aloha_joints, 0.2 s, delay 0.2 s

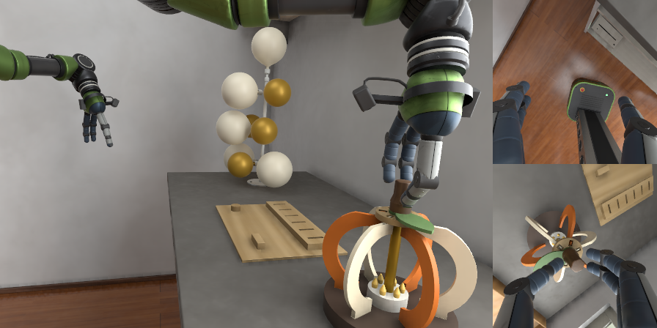R joints 48 33 58 -19 -90 -93, 477 -646 999, 25 25 -93, 67 65 36, 33, tips 0 -26 146, 12 25 146, -12 25 146. L joints 30 -18 110 41 -102 71, 345 281 946, 11 -1 -99, 14 -99 2, 126, tips 0 75 145, 12 -74 147, -12 -74 147. Torso joints 814. Camera 44 -842 1098, 62 76 -19, 78 -63 5
[0.524, -0.308, 1.927, 0.718, -1.781, 1.247, 1.00, 0.000, 0.075, 0.145, 0.012, -0.074, 0.147, -0.012, -0.074, 0.147, 0.845, 0.581, 1.014, -0.330, -1.579, -1.625, 0.26, 0.000, -0.026, 0.146, 0.012, 0.025, 0.146, -0.012, 0.025, 0.146, 0.814]

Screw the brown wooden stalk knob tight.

[0.524, -0.308, 1.927, 0.718, -1.781, 1.247, 1.00, 0.000, 0.075, 0.145, 0.012, -0.074, 0.147, -0.012, -0.074, 0.147, 0.845, 0.583, 1.010, -0.329, -1.578, -1.626, 0.18, 0.000, -0.019, 0.146, 0.012, 0.020, 0.146, -0.012, 0.018, 0.146, 0.814]
